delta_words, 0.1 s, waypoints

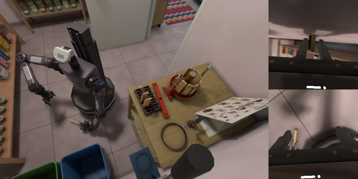R -812 1297 551, 0 100 0, 3 0 100, 110. L -573 1596 363, -83 46 31, -35 0 -94, 26. Base. Camera 1618, 6 87 48, 100 -6 0

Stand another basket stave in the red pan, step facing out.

R right 0 L right 0 tipright 1 close 26 B500500500
